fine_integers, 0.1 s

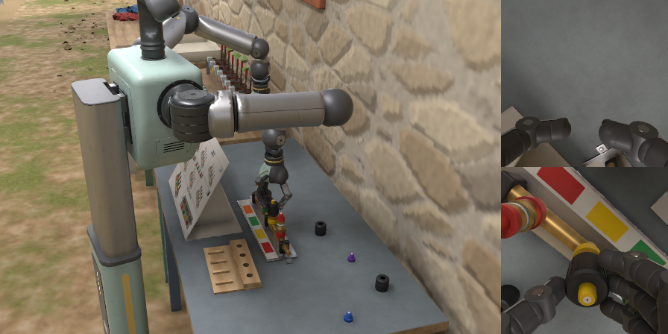R 391 -69 117, 1 -1 -100, -55 83 -1, 31, tips 0 -23 145, 23 20 146, 0 25 147, -23 19 146. L 559 345 199, 1 0 -100, 63 -77 1, 20, tips 0 20 129, 23 -102 129, 0 -18 130, -23 -102 129. Base. Camera -346 -1374 1006, 40 80 -45, 89 -45 0
39113,-6876,11684,-9031,30069,-227,3086,0,-2309,14505,2303,1995,14589,0,2547,14721,-2303,1948,14552,55933,34514,19883,29525,10553,80,1987,0,1994,12896,2303,-10226,12910,0,-1764,13040,-2303,-10248,12921,0,0,0

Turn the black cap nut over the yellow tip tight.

39086,-6827,11623,-1899,31331,-135,1584,0,-1608,14306,2303,1795,14589,0,1664,14528,-2303,1847,14552,55942,34541,19844,29537,10557,89,2025,0,2004,12908,2303,-10255,12884,0,-1775,13032,-2303,-10241,12929,8,6,0
